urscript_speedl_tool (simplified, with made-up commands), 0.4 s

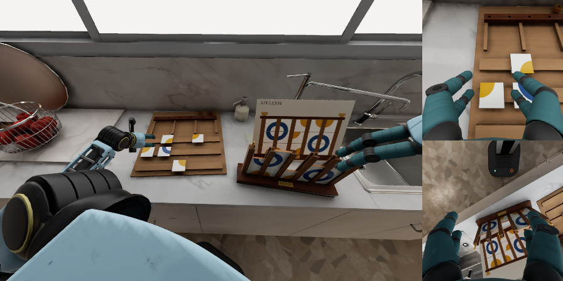R 307 225 118, 0 100 0, -85 0 52, 112, tips 19 -66 131, 19 66 131, -19 66 131, -19 -66 131. L -320 519 449, -2 78 62, 100 1 3, 67, tips 18 41 131, 19 -41 131, -19 -41 131, -19 41 131. Base. Head 32 49. Camera 1532, 0 75 66, 100 0 0

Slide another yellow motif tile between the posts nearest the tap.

right: speedl(in_tool([-0.001, 0.000, 0.000, 0.00, 0.00, 0.00]), a=5)
right: rq_move(0)
right: set_thumb([0.000, 0.000, 0.000])
right: set_index([0.000, 0.000, 0.000])
right: set_middle([0.000, 0.000, 0.000])
right: set_ring([0.000, 0.000, 0.000])
left: speedl(in_tool([-0.001, -0.002, 0.000, -0.01, 0.00, 0.00]), a=5)
left: rq_move(103)
left: set_thumb([0.000, 0.000, 0.000])
left: set_index([0.000, 0.000, 0.000])
left: set_middle([0.000, 0.000, 0.000])
left: set_ring([0.000, 0.000, 0.000])
set_base([0.000, 0.000, 0.000])
set_head([0.00, 0.00])
